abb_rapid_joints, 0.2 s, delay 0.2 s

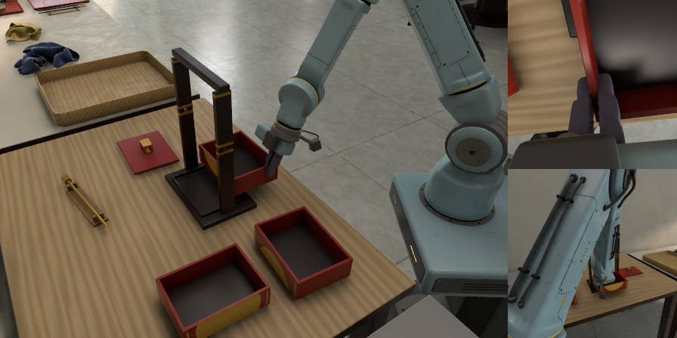R joints 35 30 30 130 14 7 -62, 501 -26 77, 33 23 -91, 57 -82 0, 5. Torso joints 480. Base. Camera 511 754 676, 3 -79 -61, -100 -4 0
MoveAbsJ [35.1,30.4,30.4,129.5,14.0,7.4,-62.5], vmax, fine, tool0;
g_MoveTo 5.4;
Set_torso [480.0];
Set_base [0.0,0.0,0.0];

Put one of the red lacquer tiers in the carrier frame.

MoveAbsJ [22.2,33.7,22.7,120.8,13.7,10.1,-58.1], vmax, fine, tool0;
g_MoveTo 0.0;
Set_base [0.0,-0.1,0.0];
